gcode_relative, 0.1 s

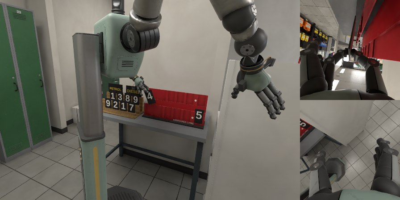R 355 -562 383, 58 8 -81, 0 -100 -10, 126, tips 0 -75 145, 23 74 147, 0 74 147, -23 74 147. L 399 279 232, 38 -71 -59, 85 52 -7, 0, tips 0 9 144, 23 -78 145, 0 -6 146, -23 -84 143. Base. Camera -239 -831 529, 49 82 -28, 86 -50 4

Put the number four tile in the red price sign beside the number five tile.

T2 G91 G1 X14.3 Y-18.5 Z1.5 A-0.2 B0.0 C-0.2 S0.0
